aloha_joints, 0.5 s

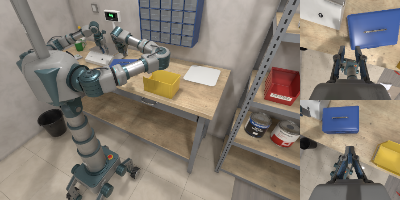R joints 96 37 -79 120 -109 79 -120, 490 -47 1160, 51 29 -81, 42 -90 -5, 0. L joints 80 41 -64 100 68 -101 66, 562 214 1102, 31 5 -95, 24 -97 3, 30. Torso joints 418. Base. Camera -364 -760 1637, 66 40 -64, 50 -87 -3
[1.402, 0.709, -1.123, 1.743, 1.185, -1.770, 1.151, 0.31, 1.679, 0.650, -1.380, 2.099, -1.896, 1.378, -2.086, 0.00, 0.418, 0.000, 0.000, 0.000]

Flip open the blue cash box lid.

[1.349, 0.742, -1.139, 1.898, 1.041, -1.737, 1.359, 0.31, 1.446, 0.571, -1.522, 2.114, -2.410, 1.147, -2.032, 0.01, 0.418, 0.000, 0.000, 0.000]
